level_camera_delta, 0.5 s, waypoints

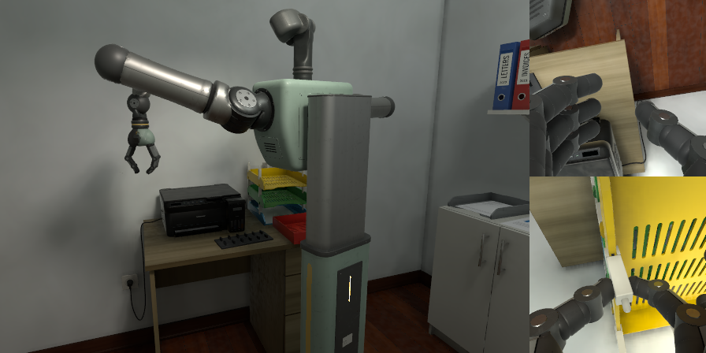R 213 304 1800, -27 90 35, -93 -15 -34, 6, tips 0 -10 142, 23 77 145, 0 14 146, -23 77 145. L -444 204 1207, 0 100 -1, -100 0 -10, 29, tips 0 24 145, 23 -22 146, 0 -22 147, -23 -23 146. Base. Camera 582, 0 19 98, 100 1 0

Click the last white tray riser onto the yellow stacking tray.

R501519497498500499494t500529482i500500500m500452465r500501500 L499501502500500500500t500500500i500500500m500500500r500500500 B500500500
